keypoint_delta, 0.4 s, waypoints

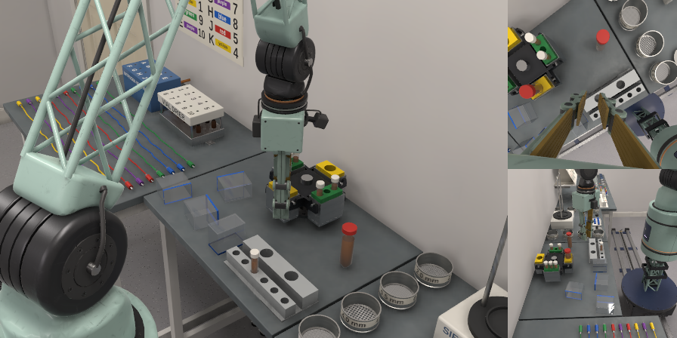R 64 750 1029, 1 100 1, -11 1 -99, 30. Camera 913, 0 54 84, 100 -1 0

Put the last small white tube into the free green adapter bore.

R448526435516500490479499502
